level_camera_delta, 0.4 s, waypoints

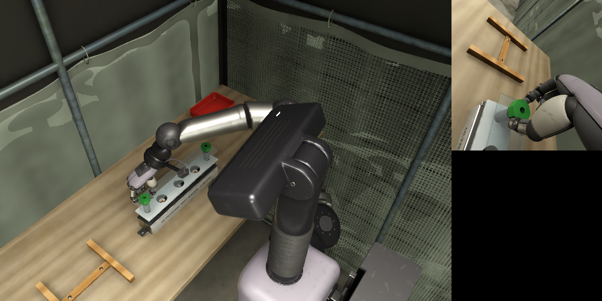R -226 848 670, -1 100 0, -89 -1 -46, 13, tips 12 22 104, 12 58 105, 5 38 53, -9 36 47. Base. Camera 977, -1 71 71, 100 1 0

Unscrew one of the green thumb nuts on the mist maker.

R501500499501559500505t500496500i500505500m500500500r500500500 B500500500
